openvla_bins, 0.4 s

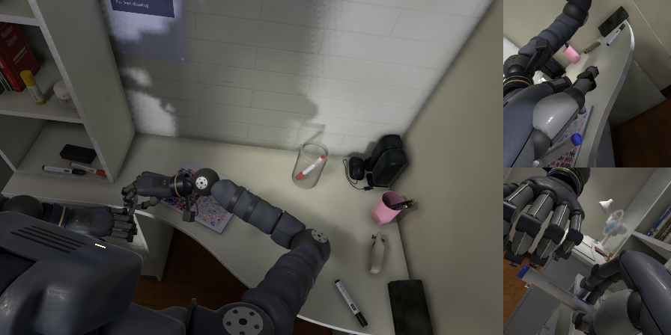R -324 102 903, -64 50 58, -77 -43 -48, 12, tips 15 33 124, 23 60 125, 6 60 125, -10 43 56, -22 42 51. L -343 187 841, 24 50 83, -97 18 17, 0, tips 65 -96 80, 23 -80 105, 5 -84 111, -13 -78 106, -32 -69 91. Camera 957, 9 -60 -79

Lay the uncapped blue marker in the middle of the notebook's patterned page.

150 115 162 123 147 114 0 128 128 128 128 128 128 128 128 128 128 128 128 128 128 128 84 117 119 128 128 128 0 128 128 128 128 128 128 128 128 128 128 128 128 128 128 128
